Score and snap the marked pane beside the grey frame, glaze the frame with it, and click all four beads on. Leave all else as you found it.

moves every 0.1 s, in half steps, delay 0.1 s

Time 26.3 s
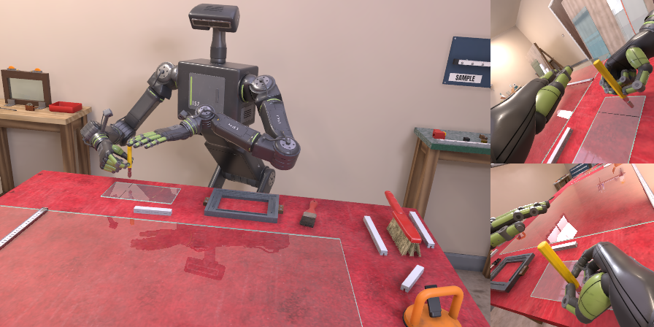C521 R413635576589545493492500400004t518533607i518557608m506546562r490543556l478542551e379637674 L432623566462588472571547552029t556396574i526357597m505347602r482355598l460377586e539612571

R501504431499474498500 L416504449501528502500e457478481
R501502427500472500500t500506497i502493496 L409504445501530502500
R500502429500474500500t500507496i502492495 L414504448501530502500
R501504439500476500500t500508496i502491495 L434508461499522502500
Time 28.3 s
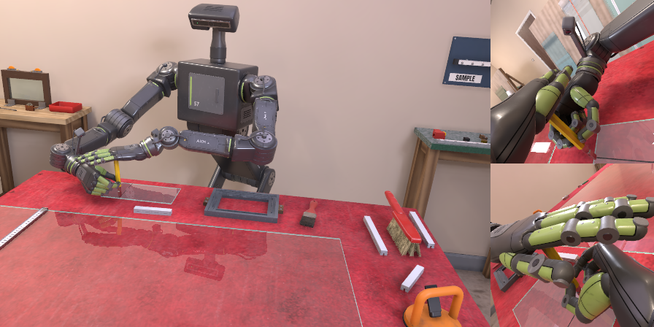C521 R412640552590539522525497403003t518533607i519558608m506546562r490543556l478542551e389614633 L404633551455588485584547528029t556396574i526357597m505347602r482355598l460377586e522608568

hold
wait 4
R501498504 L501498502
L501500502
L501504502
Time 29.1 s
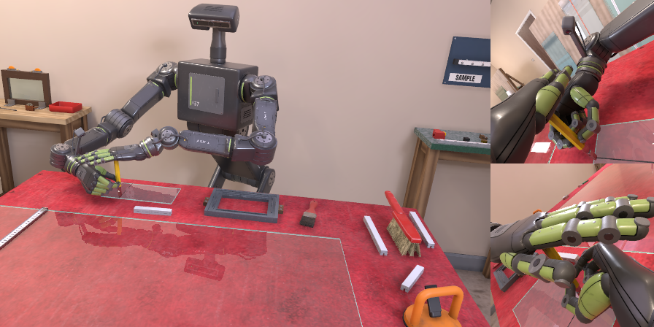C521 R412640552590539522525497403003t518533607i519558608m506546562r490543556l478542551e389615633 L404634551455588485584547528029t556396574i526357597m505347602r482355598l460377586e522608568

L501504502
L501504502
L501504502
L501504502
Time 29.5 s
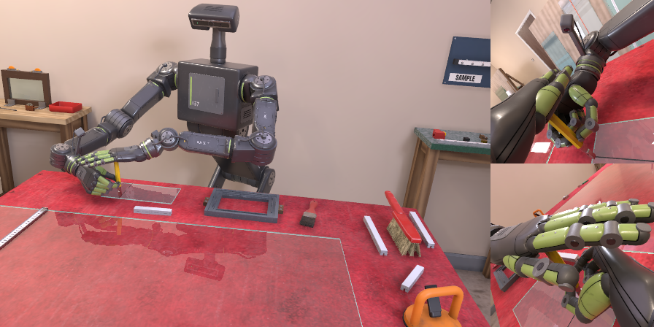C521 R412640552590539522525497403003t518533607i519558608m506546562r490543556l478542551e389615633 L403635551455588485584547528029t556396574i526357597m505347602r482355598l460377586e522609568

L502506501
L502508501500498500500
L500498500
L501498502500500500500
hold
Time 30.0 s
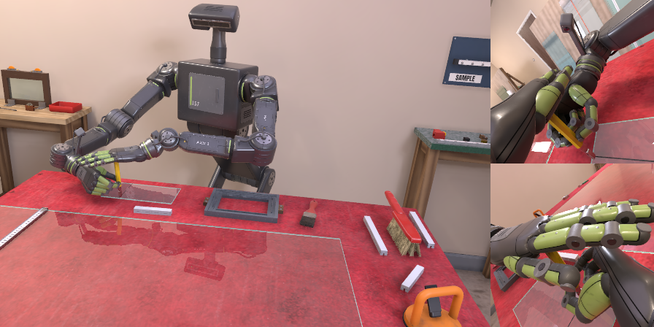C521 R412640552590539522525497403003t518533607i519558608m506546562r490543556l478542551e389615633 L403635551456588485584547529029t556396574i526357597m505347602r482355598l460377586e522609568

hold
hold
hold
R499498502 L502502501
R496496501
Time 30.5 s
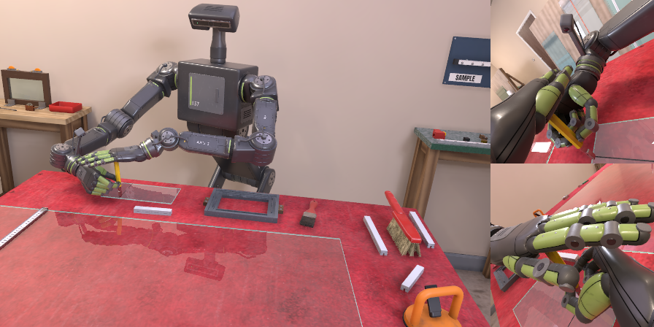C521 R412640552590539522525497403003t518533607i519558608m506546562r490543556l478542551e389614633 L404635551455588485584547528029t556396574i526357597m505347602r482355598l460377586e522609568

L503502503
hold
hold
hold
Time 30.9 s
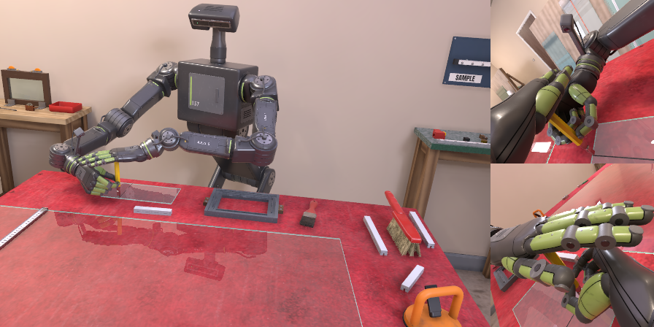C521 R411640552590539522525497403003t518533607i519558608m506546562r490543556l478542551e389614633 L404635551455588485584547528029t556396574i526357597m505347602r482355598l460377586e522609568

hold
hold
hold
hold
R502496501 L502504501
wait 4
L501508502
L501512502
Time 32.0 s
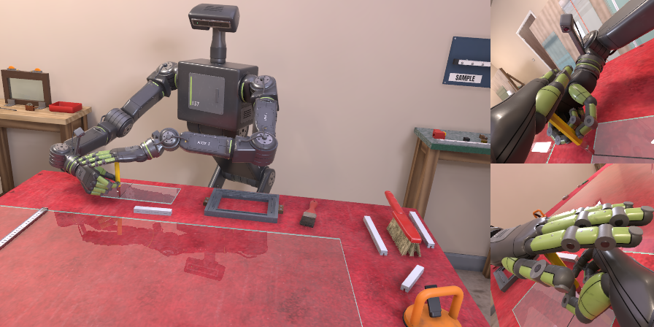C521 R411640552590539522525497403003t518533607i519558608m506546562r490543556l478542551e389614633 L404635551455588485583547528029t556396574i526357597m505347602r482355598l460377586e522609568

L503516503
L503520503
R501498502t500504498i501493496 L502524501
Rt500505497i502492495 L502528501
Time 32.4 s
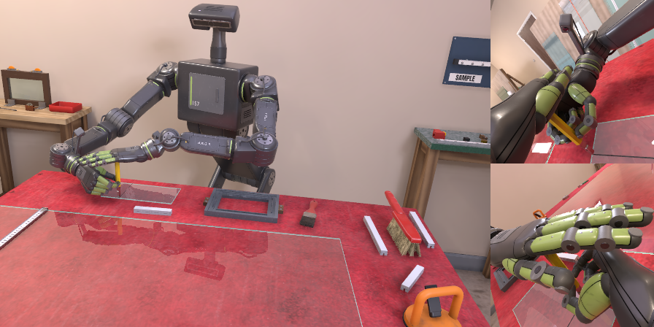C521 R411640552590539522525497403003t518533607i518558608m506546562r490543556l478542551e389613633 L404635551455588484583548528029t556396574i526357597m505347602r482355598l460377586e522610568

Rt500506497i502491495
Rt500505497i501492495
Rt500506497i501491495
Rt500505498i501492496
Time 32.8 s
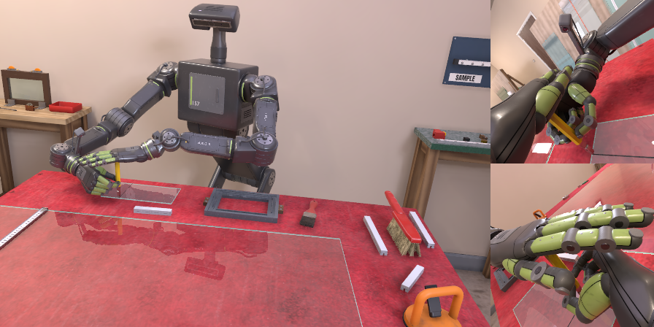C521 R412640552590539522525497403003t517533607i518558608m506546562r490543556l478542551e389613632 L404635551455588484583548528029t556396574i526357597m505347602r482355598l460377586e522610568

Rt500503499i501494497
Rt500503498
R500500500
R498502501
hold
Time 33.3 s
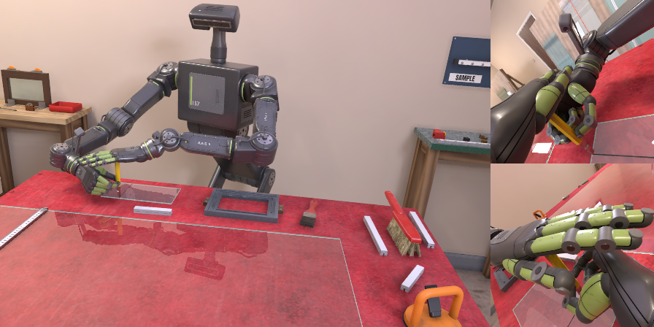C521 R411640552590539522525497403004t517533607i518558608m506546562r490543556l478542551e389613632 L404635551455588484583548528029t556396574i526357597m505347602r482355598l460377586e522610568

hold
R500500500t500504498i501493496
Rt500505497
R501500504t500507497i502491495 L501528504
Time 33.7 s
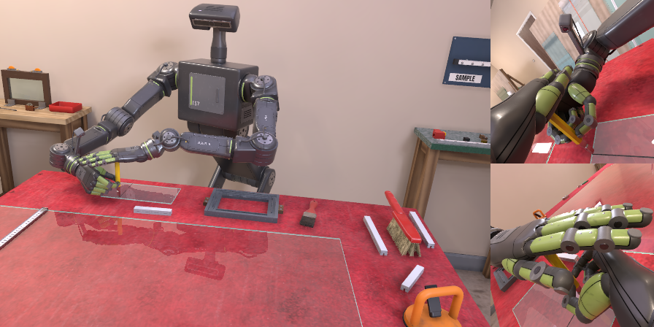C521 R411640552590539522525497403003t518533607i518558608m506546562r490543556l478542551e389613632 L404635551455588484583548528029t556396574i526357597m505347602r482355598l460377586e522610568

R501500510t500506497i502492495 L503528510
R503498516t500505498i501493496 L503528516
R503498518t500506497i501492495 L503528518
R502498514t500505498i501493496 L504528513
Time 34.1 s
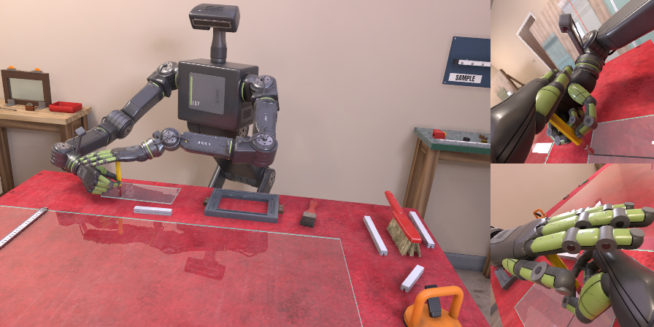C521 R412640554589539522525497403003t517533607i518558608m506546562r490543556l478542551e388618636 L404635554455588484584548528029t556396574i526357597m505347602r482355598l460377586e522611569

Rt500503498i501494496 L504526507
hold
hold
R500498506i501494497 L504528505
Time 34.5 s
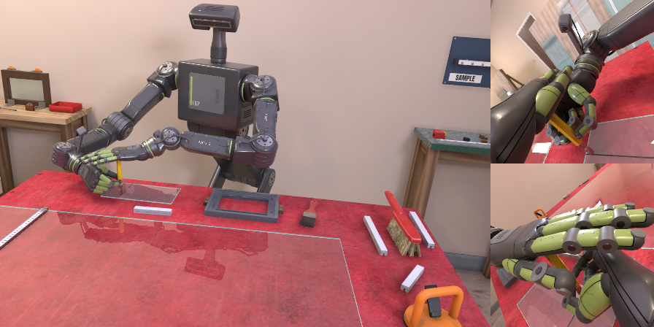C521 R412640555589539522525497403003t518533607i518558608m506546562r490543556l478542551e388619637 L405635555455588484584547528029t556396574i526357597m505347602r482355598l460377586e523611569

R501498512 L504528513
R501498516 L503526518
R499498519 L504526520
R501498518 L503526518
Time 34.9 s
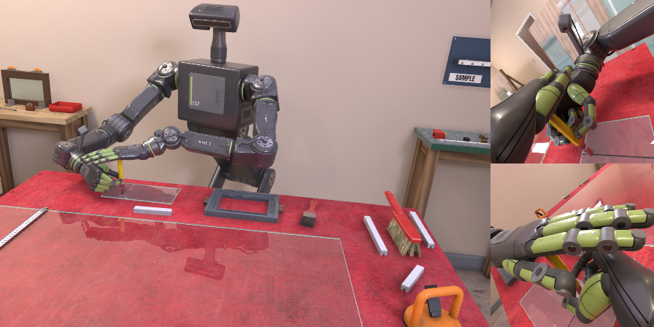C521 R412640558589539522525497403004t517533606i518558608m506546562r490543556l478542551e386622641 L405635558455588484584548527029t556396574i526357597m505347602r482355598l460377586e523613570

R503498516 L505526515
L503526510
hold
hold
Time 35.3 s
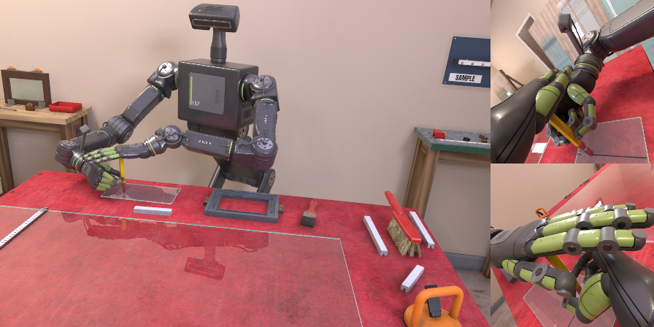C521 R412640560589539522525498403004t517533606i518558608m506546562r490543556l478542551e386624643 L405635560455588484584548528029t556396574i526357597m505347602r482355598l460377586e523614570

hold
R500498506 L504526505
R500498513 L503526512
R499498519 L503526518
R500498521 L504526520
